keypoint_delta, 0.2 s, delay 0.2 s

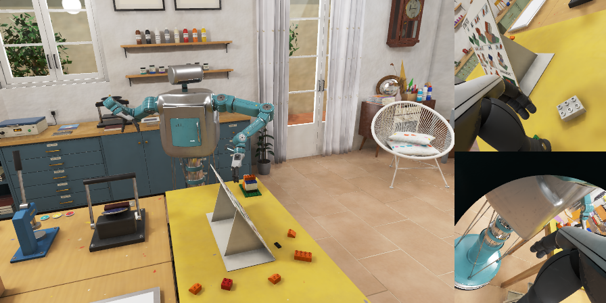R -688 465 1881, 0 100 -1, 99 0 -13, 96, tips 15 -12 123, 21 106 124, 4 106 125. L 20 658 1444, 0 100 0, 15 0 99, 44, tips 15 -17 124, 21 -76 126, 4 -76 125. Base. Camera 756, -2 33 95, 100 5 0

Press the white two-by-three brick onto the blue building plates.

R500500500t500500500i500500500 L444546475517499503487500502t500500500i500500500m500500500 B500500500
